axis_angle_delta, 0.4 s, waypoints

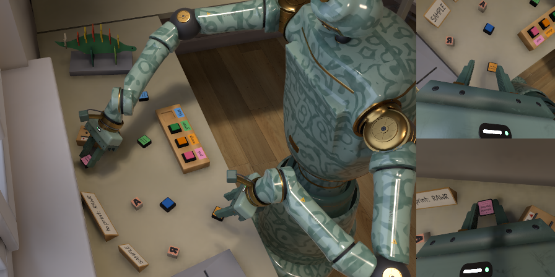R 747 -158 46, 61 19 -77, 30 -95 0, 33. L 449 154 118, 41 -40 -82, -72 -70 -1, 49. Base. Camera 777 718 1147, -27 -58 -76, -93 35 6

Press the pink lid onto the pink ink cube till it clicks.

right position: -6.9 1.5 5.0; rotation: -0.02 0.11 -0.99 4.2; gripper: 2.3
left position: 0.0 0.0 0.0; rotation: -0.08 -0.57 0.81 0.4
base: 0.0 0.0 0.0
